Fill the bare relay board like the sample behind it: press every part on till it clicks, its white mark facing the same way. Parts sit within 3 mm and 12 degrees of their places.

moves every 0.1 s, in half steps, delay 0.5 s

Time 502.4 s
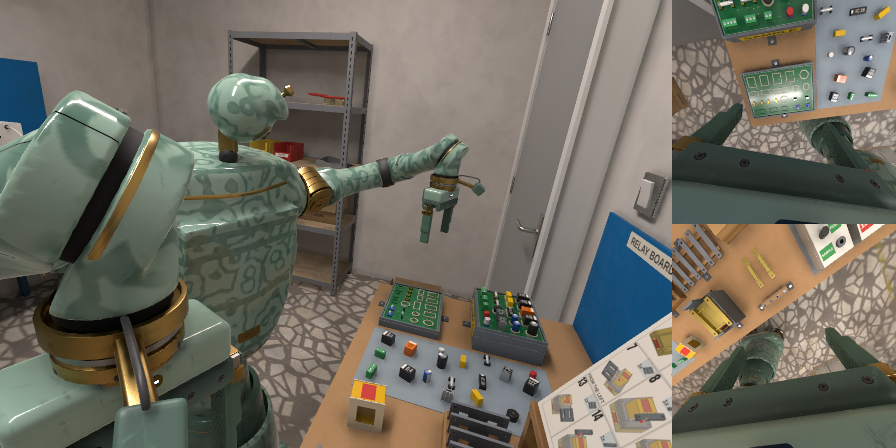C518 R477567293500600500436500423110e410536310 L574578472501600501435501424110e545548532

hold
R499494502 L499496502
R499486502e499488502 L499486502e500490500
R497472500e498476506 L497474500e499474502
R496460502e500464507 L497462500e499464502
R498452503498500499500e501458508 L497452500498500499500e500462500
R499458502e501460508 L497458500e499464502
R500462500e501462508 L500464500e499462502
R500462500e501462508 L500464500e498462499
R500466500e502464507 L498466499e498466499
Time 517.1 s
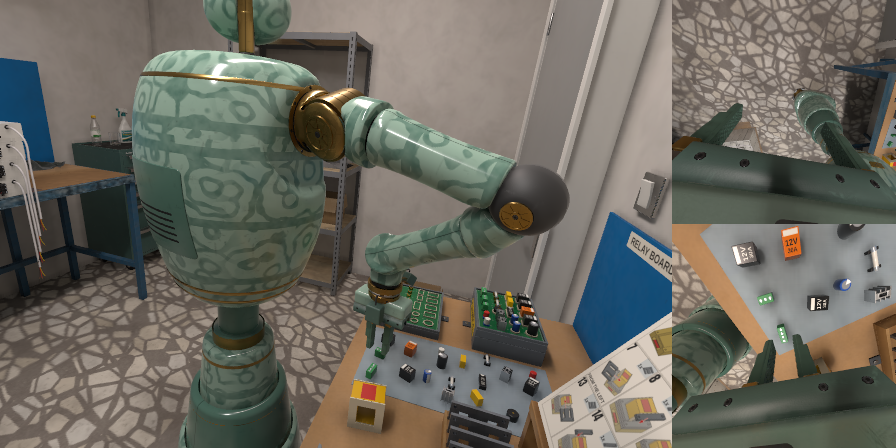C518 R533624410500600500584500446025e567525363 L424532578499600500578501437110e365502547

hold
hold
R502512501
R500524503
R500530503
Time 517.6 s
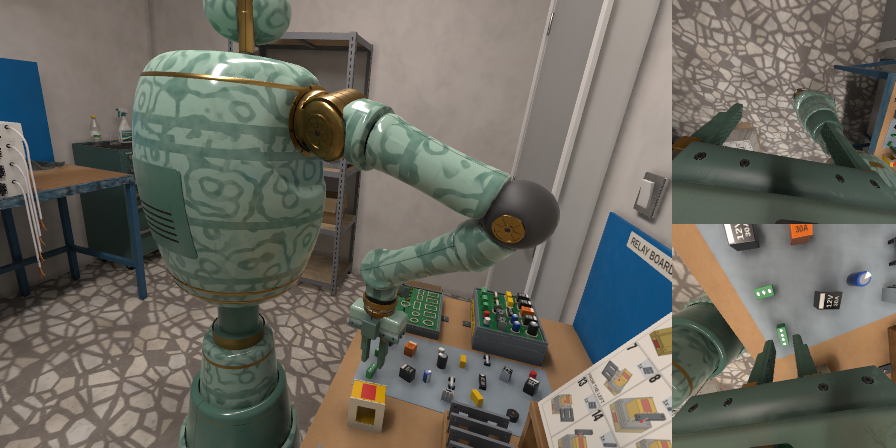C518 R531630409500600500586500449025e566530364 L424532578499600500578501437110e365502547

R499528502
R500520500501498498500
hold
hold
hold
R500500500500500500475
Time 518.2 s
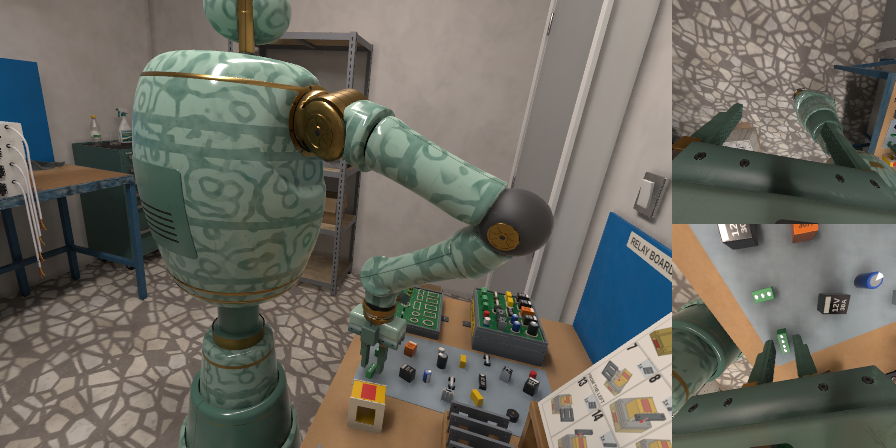C518 R532635410500600500586500449025e566533365 L424532578499600500578501437110e365502547

hold
hold
hold
hold
hold
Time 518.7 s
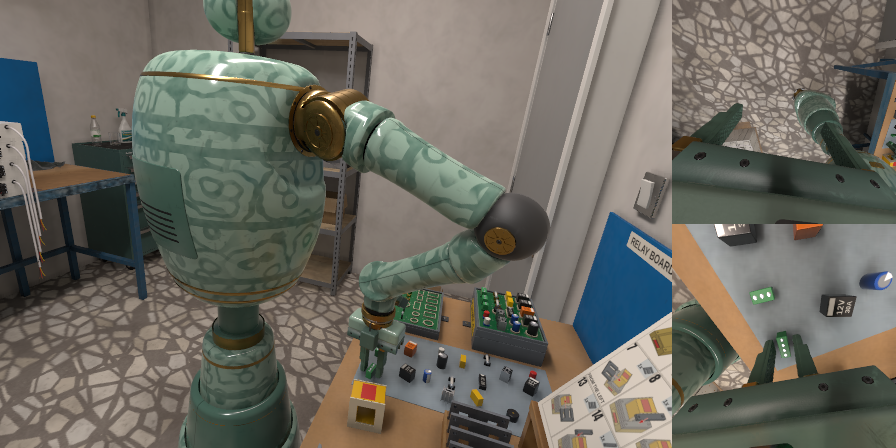C518 R532637410501600500586500449020e566535366 L424532578499600500578501437110e365502547

R500462500
R500426503
R505428516
R511454538500498500500
R524478571500496500500
R532492597499492502500
R536498611499492502500
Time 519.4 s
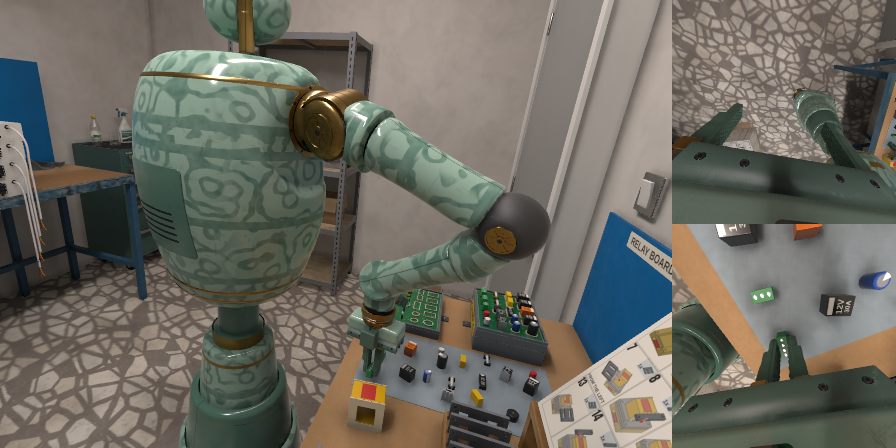C518 R532635410501600500586500449012e566533365 L424532578499600500578501437110e365502547

R537498614500492500500
R537500614501492498500
R535500612501492498500
R537498614503492500500
R537498614502492501500
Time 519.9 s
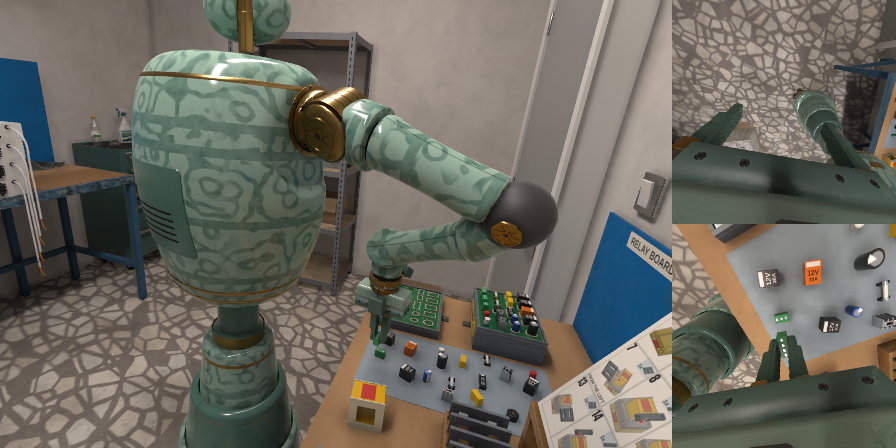C518 R536624423500600500588500452012e568533369 L424532578499600500578501437110e365502547

R538498612500494500500
R536498611501494498500
R535498612501492498500
R535500612501492498500
R537502609501492498500
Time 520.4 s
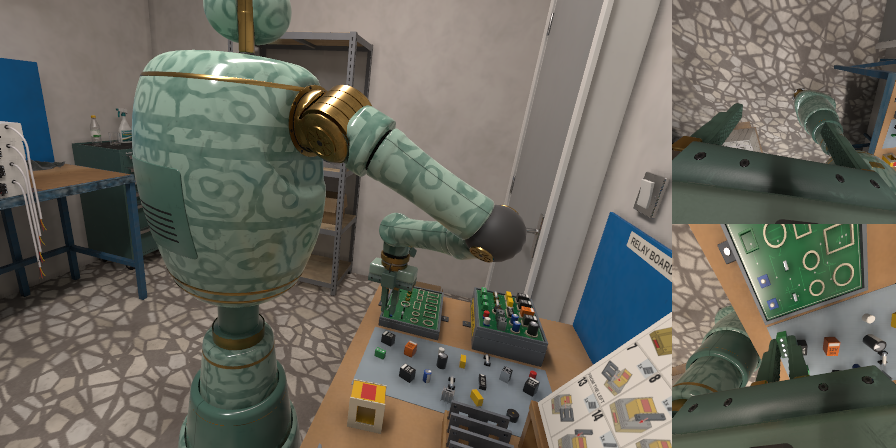C518 R545624453500600500591500459012e571545388 L424532578499600500578501437110e365502547

R535504602501494498500
R526506575501494498500
R516510548
R509518522
R504522505
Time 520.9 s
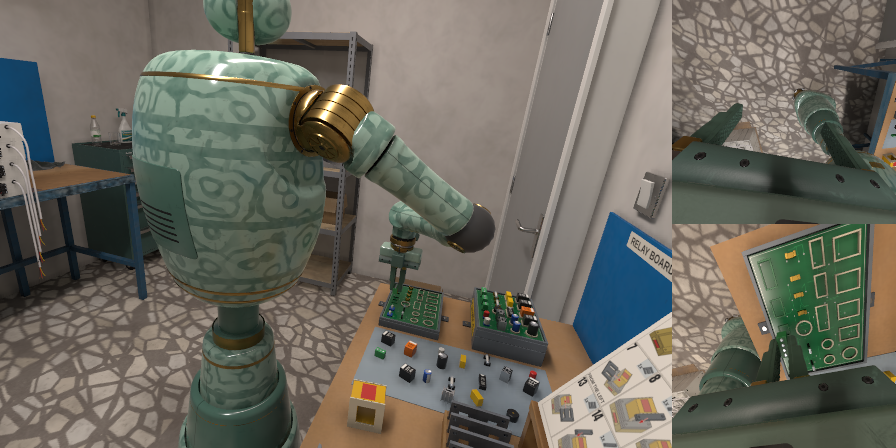C518 R555624482500600500594500465012e570551413 L424532578499600500578501437110e365502547

R500518497
hold
hold
R501500498
hold
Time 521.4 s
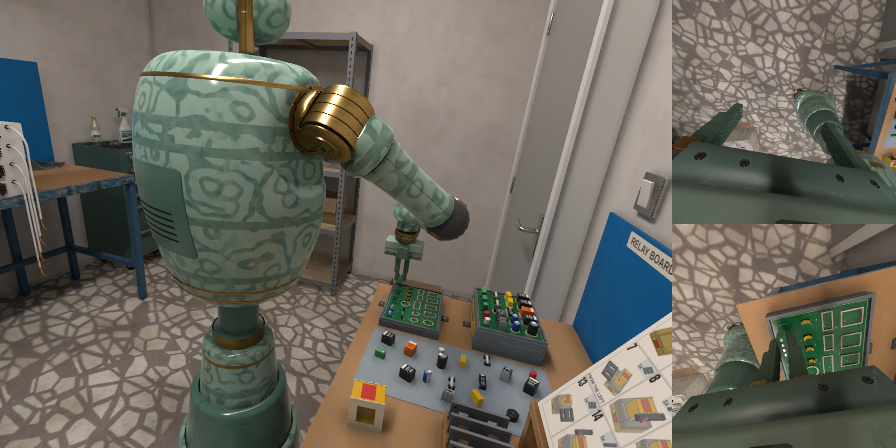C518 R560626500500600500595500469012e565553430 L424532578499600500578501437110e365502547

hold
hold
R501504498
R504510498502502501500
R503512500
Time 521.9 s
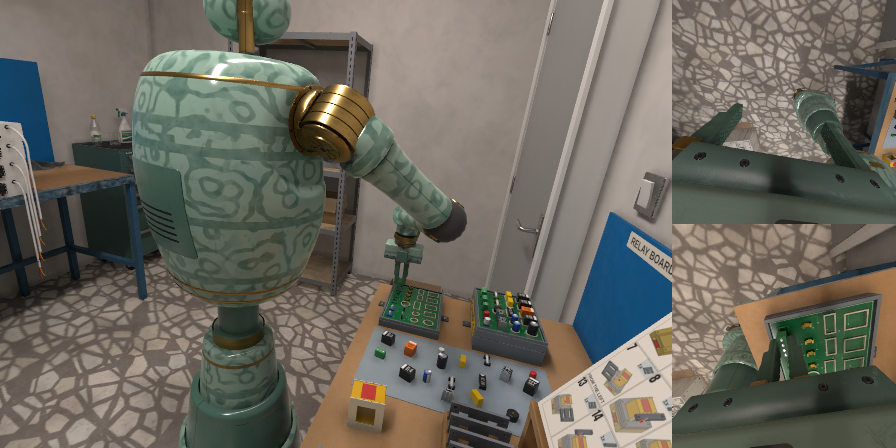C518 R561628500501600500595500469012e564554430 L424532578499600500578501437110e365502547

R500510500
R498510499
R500512500
hold
R501504498
hold
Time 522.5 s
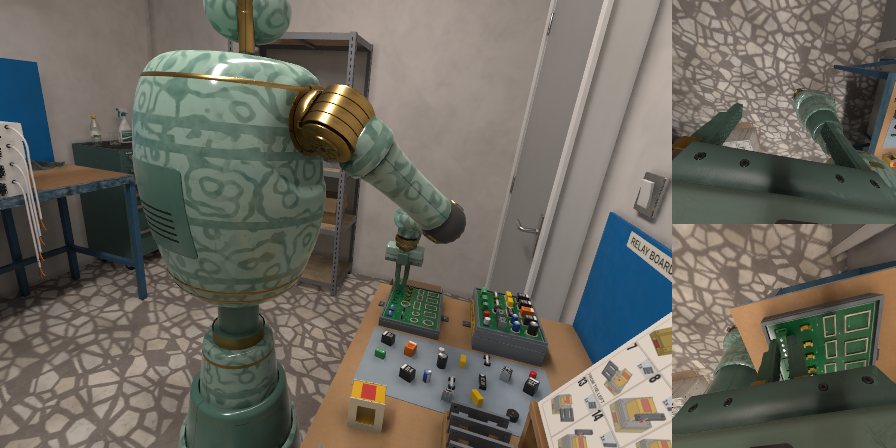C518 R561630500500600501595500468012e564554429 L424532578499600500578501437110e365502547

hold
R501510498
R501516498
R501520498
R501526498
hold
